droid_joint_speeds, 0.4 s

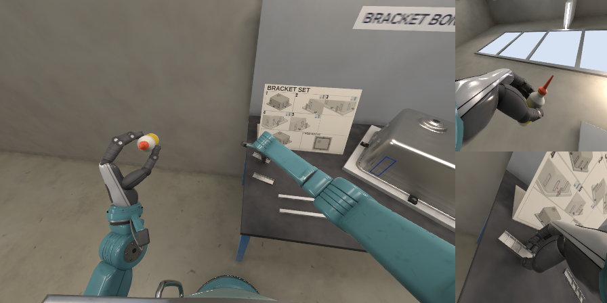R joints 54 6 -52 48 4 -70 76, 632 -167 795, 0 0 -100, 82 -57 0, 21, tips 15 29 124, 21 65 125, 4 66 125. L joints -23 3 -7 135 24 22 32, 391 193 1132, 85 -48 23, -22 -72 -66, 30, tips 15 -23 125, 21 -67 126, 4 -68 125. Torso joints 337. Base. Head 1 48. Camera 137 2 1391, 67 2 -74, 3 -100 0

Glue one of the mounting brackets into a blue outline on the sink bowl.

[-0.06, 0.19, 0.11, 0.52, 0.10, -0.21, -0.06, 0.93, 0.000, 0.000, 0.000, 0.000, 0.000, 0.000, 0.000, 0.000, 0.000, 0.00, 0.00, 0.00, 0.00, 0.00, 0.00, 0.00, 0.84, 0.000, 0.000, 0.000, 0.000, 0.000, 0.000, 0.000, 0.000, 0.000, 0.000, 0.000, 0.000, 0.000, 0.00, 0.00]
